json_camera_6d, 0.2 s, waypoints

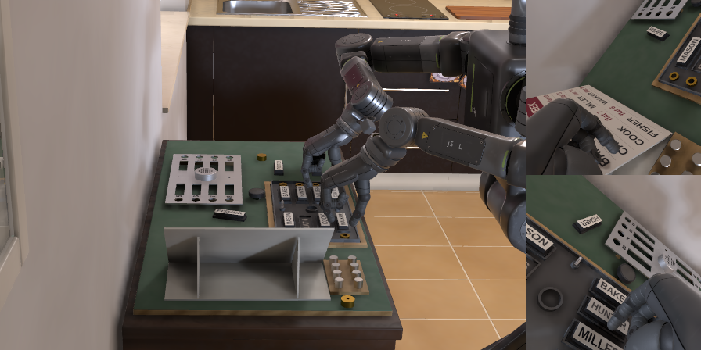R 126 17 2000, -6 93 37, -100 -5 -4, 12, tips 15 28 124, 15 66 125, 6 43 69, -10 40 62, -22 40 56. L 146 78 1606, -3 93 36, 92 16 -35, 14, tips 15 -26 124, 15 -68 125, 7 -43 74, -10 -40 66, -21 -39 59. Base. Camera 804, 3 -93 -37
{"right": {"position": [0.126, 0.017, 2.000], "rotation": [0.019, 0.371, -0.928, -0.998, -0.050, -0.041], "gripper": 0.012, "thumb": [0.015, 0.028, 0.124], "index": [0.015, 0.066, 0.125], "middle": [0.006, 0.043, 0.069], "ring": [-0.010, 0.040, 0.062], "little": [-0.022, 0.040, 0.056]}, "left": {"position": [0.146, 0.078, 1.606], "rotation": [0.386, -0.327, 0.863, 0.922, 0.164, -0.350], "gripper": 0.014, "thumb": [0.015, -0.026, 0.124], "index": [0.015, -0.068, 0.125], "middle": [0.007, -0.043, 0.074], "ring": [-0.010, -0.040, 0.066], "little": [-0.021, -0.039, 0.059]}, "base": [0.000, 0.000, 0.000]}

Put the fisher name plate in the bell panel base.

{"right": {"position": [0.123, 0.006, 1.993], "rotation": [0.015, 0.372, -0.928, -0.998, -0.052, -0.037], "gripper": 0.027, "thumb": [0.015, 0.015, 0.124], "index": [0.015, 0.078, 0.125], "middle": [0.006, 0.043, 0.072], "ring": [-0.010, 0.040, 0.063], "little": [-0.021, 0.039, 0.059]}, "left": {"position": [0.146, 0.078, 1.606], "rotation": [0.386, -0.326, 0.863, 0.922, 0.163, -0.351], "gripper": 0.015, "thumb": [0.015, -0.027, 0.124], "index": [0.015, -0.068, 0.125], "middle": [0.006, -0.043, 0.074], "ring": [-0.010, -0.040, 0.066], "little": [-0.021, -0.039, 0.059]}, "base": [0.000, 0.000, 0.000]}
